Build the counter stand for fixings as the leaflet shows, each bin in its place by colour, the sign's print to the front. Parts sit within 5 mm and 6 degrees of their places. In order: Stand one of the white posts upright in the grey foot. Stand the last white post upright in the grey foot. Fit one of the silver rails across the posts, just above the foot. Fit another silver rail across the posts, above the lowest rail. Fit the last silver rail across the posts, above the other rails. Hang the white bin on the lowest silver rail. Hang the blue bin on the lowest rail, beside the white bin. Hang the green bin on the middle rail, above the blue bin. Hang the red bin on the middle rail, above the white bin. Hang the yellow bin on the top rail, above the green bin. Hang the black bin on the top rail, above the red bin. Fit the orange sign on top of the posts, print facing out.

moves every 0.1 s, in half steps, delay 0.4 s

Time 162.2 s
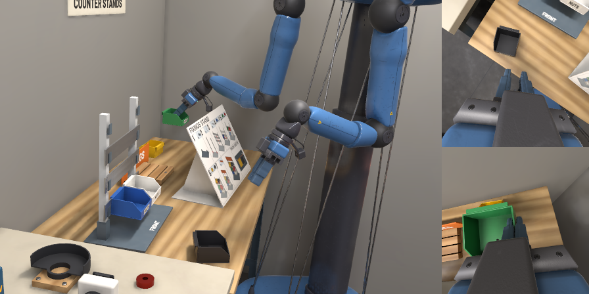C518 R457628766437576515523500597007e554593702 L531625567454586480478511597021e630593610

R499446393
R500448391500496500500
R499450388
R503454386497498500500
R504458385
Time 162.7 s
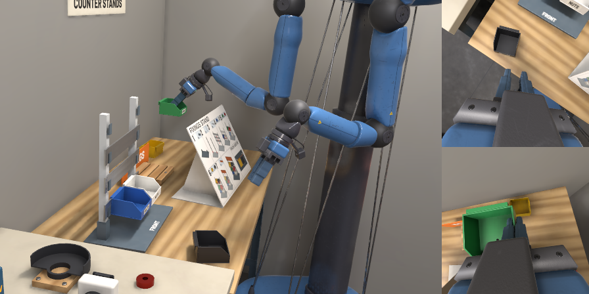C518 R457611737437576513522501598007e562593695 L531625567454586480478511597021e630593610

R506464383497496500500
R507470381
R510474381497496500500
R509480378
R507486377
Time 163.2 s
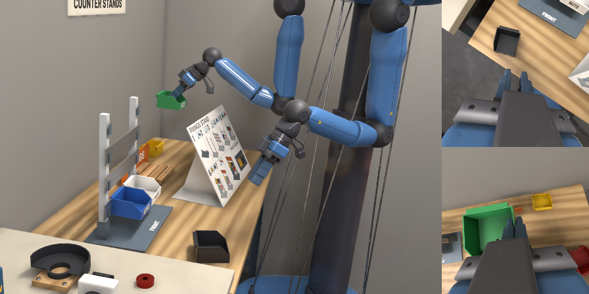C518 R458598705436576512520501598007e565593695 L531625567454586480478511597021e630593610

R507494377498498499500
R507500377
R506504376
R503508376
R505512378500496500500
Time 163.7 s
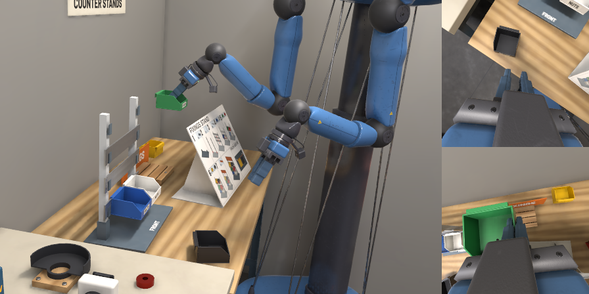C518 R461593673436576510518502598007e557593694 L531625567454586480478511597021e630593610

R503516379
R502520381
R502522381
R502526381
R501530382
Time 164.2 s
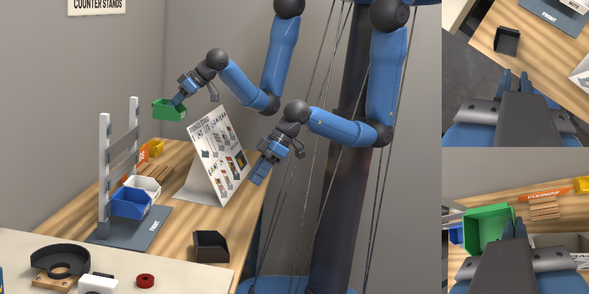C518 R462595639436576510517502599007e547591681 L531625567454586480478511597021e630593610

R500532384
R500534384501498498500
R500536384
R498538387
R489540403500500500500
